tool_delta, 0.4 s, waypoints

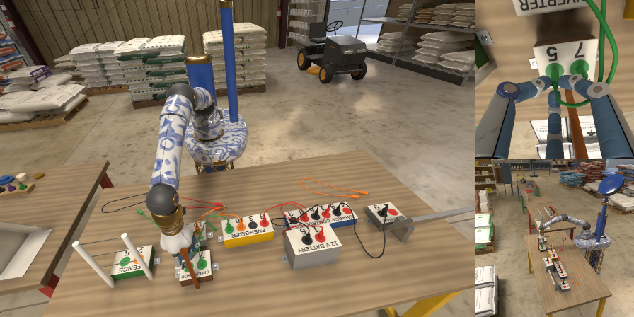R -197 624 340, 2 100 -4, 88 -4 -47, 13, tips 0 -14 147, 13 7 147, -13 7 147. Base. Camera 714, -3 60 80, 100 6 0

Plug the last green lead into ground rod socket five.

R500500512500500500487t500508500i496498500m505497499
